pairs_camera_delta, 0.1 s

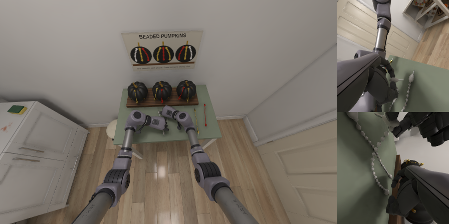R -11 -6 872, -3 -22 97, -98 -18 -7, 11, tips 16 28 109, 23 65 110, 5 43 74, -11 40 66, -27 38 59. L -26 105 774, 37 21 91, -90 -17 40, 1, tips 15 -34 108, 22 -56 109, 5 -45 63, -12 -43 56, -28 -40 51. Base. Head 0 60. Camera 1592, 0 -50 -87

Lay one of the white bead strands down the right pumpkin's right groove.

R: position x=-2 y=+4 z=+1 rotation rx=-0.5 ry=+0.0 rz=+0.0 grip=+1 thumb thumb_x=+0 thumb_y=+0 thumb_z=+0 index index_x=+0 index_y=+0 index_z=+1 middle middle_x=+0 middle_y=-1 middle_z=+0 ring ring_x=+0 ring_y=+0 ring_z=+0 little little_x=+0 little_y=+0 little_z=+0 | L: position x=-2 y=+0 z=+1 rotation rx=+2.5 ry=+1.4 rz=+0.4 grip=-1 thumb thumb_x=+2 thumb_y=-6 thumb_z=-2 index index_x=-1 index_y=+4 index_z=-2 middle middle_x=+0 middle_y=+0 middle_z=+0 ring ring_x=+0 ring_y=+0 ring_z=+0 little little_x=+0 little_y=+1 little_z=+1
